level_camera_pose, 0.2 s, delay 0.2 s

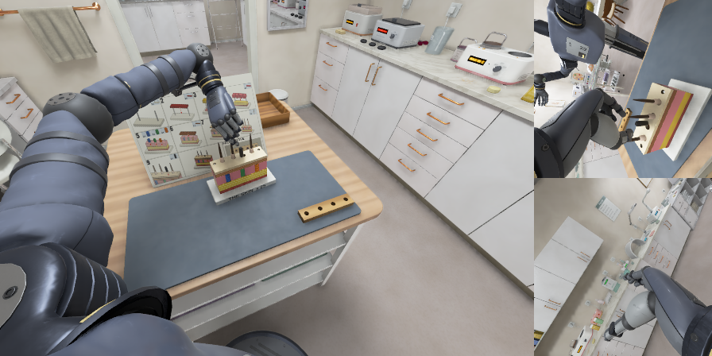R 567 36 17, 59 0 81, 80 11 -59, 96, tips 15 -12 123, 21 106 124, 4 106 125, -13 107 122, -28 104 102. L -92 357 498, 47 88 3, -7 0 100, 15, tips 15 -26 124, 15 -67 125, 6 -44 75, -10 -40 66, -21 -39 59. Base. Head 25 47. Camera 559, 0 73 69, 100 0 0
R642509254559500581580511441096t500500500i500500500m500500500r500500500l500500500 L477589375547588503493500600015t500500500i500500500m500500500r500500500l500500500 B500500500 E500500

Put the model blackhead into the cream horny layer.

L479598375546588503493500600015l501500500 E499500
